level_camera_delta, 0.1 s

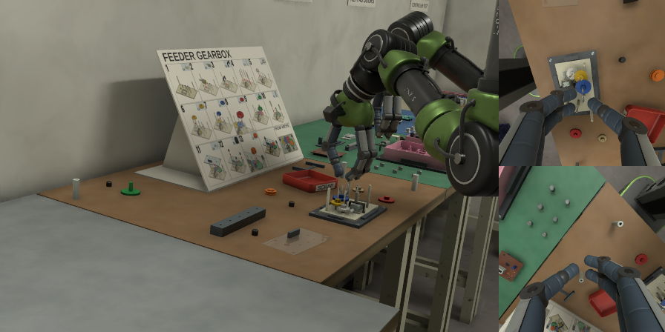R 326 274 1503, 1 100 0, 25 0 -97, 8, tips 0 -13 145, 12 12 147, -12 12 147. L 213 309 1236, 4 100 -3, -71 5 71, 16, tips 0 17 145, 12 -16 147, -12 -16 147. Base. Camera 391, 2 25 97, 100 -9 0

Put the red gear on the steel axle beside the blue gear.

R499502492500497500505t500496500i500504500m500505500 L496494495500498500501t500500500i500500500m500500500 B500500500
